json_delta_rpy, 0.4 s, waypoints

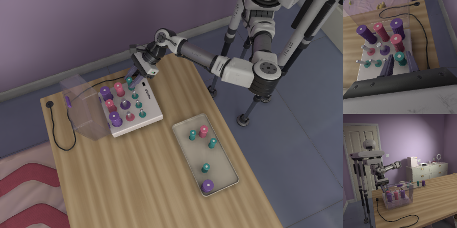R 788 -162 95, 74 -15 -65, -21 -98 -1, 33. Base. Camera 1021 330 959, -27 -29 -92, -73 68 0

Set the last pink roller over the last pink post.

{"arm": {"position": {"x": -0.1, "y": 0.0, "z": 6.8}, "rotation": {"roll": -0.1, "pitch": 0.1, "yaw": 0.0}}}
